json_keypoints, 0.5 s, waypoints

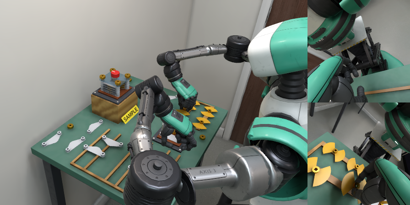R 413 -141 55, 0 1 -100, -100 1 0, 3, tips 15 34 125, 16 59 125, 6 44 63, -10 42 57, -22 41 51. L 326 140 102, 0 0 -100, 95 32 0, 13, tips 18 -27 106, 18 -66 108, 6 -44 74, -10 -40 66, -21 -39 59. Base. Camera 127 748 709, 36 -74 -57, -87 -48 8
{"right": {"points": [412.6, -141.8, 174.6, 424.6, -141.0, 54.6, 401.6, -140.9, 54.6], "thumb": [14.9, 33.5, 124.5], "index": [16.0, 58.9, 125.2], "middle": [6.5, 44.3, 62.8], "ring": [-10.4, 41.8, 56.6], "little": [-21.7, 41.1, 51.5]}, "left": {"points": [327.1, 139.9, 222.0, 342.0, 145.6, 101.9, 311.0, 135.3, 102.0], "thumb": [17.7, -27.4, 106.5], "index": [17.6, -66.3, 108.1], "middle": [6.4, -43.8, 74.1], "ring": [-9.9, -40.2, 66.1], "little": [-21.5, -39.2, 59.4]}, "base": [0.0, 0.0, 0.000]}

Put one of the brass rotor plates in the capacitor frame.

{"right": {"points": [398.4, -59.8, 230.5, 412.5, -57.1, 110.9, 392.5, -56.6, 110.3], "thumb": [15.8, 45.7, 120.5], "index": [17.7, 47.8, 121.2], "middle": [6.4, 44.8, 62.4], "ring": [-10.6, 42.1, 56.5], "little": [-21.6, 42.0, 50.5]}, "left": {"points": [326.9, 140.1, 222.0, 342.1, 145.9, 102.0, 310.7, 135.4, 102.1], "middle": [6.4, -44.0, 73.4], "ring": [-9.9, -40.2, 65.6], "little": [-20.8, -39.3, 58.9]}, "base": [0.1, 0.1, 0.000]}
